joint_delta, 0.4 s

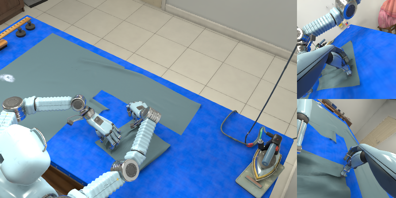R joints 79 29 -25 41 79 -68 -46, 747 -60 43, 0 -1 -100, 55 84 -1, 53, tips 16 54 128, 25 124 128, 7 124 127, -11 125 123, -27 127 107. L joints 78 50 -62 89 114 -53 -45, 548 -32 33, 0 -1 -100, -5 100 -1, 38, tips 16 -62 127, 25 -117 128, 6 -117 127, -11 -116 122, -28 -119 106. Torso joints 301. Camera -272 -700 1478, 60 33 -73, 53 -84 5

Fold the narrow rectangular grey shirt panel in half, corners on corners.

R501502508489512488474517t501488500i500511500m500512500r500512500l500510499 L503497501497500498502512t500507501i500493499m500493500r500492500l500492500
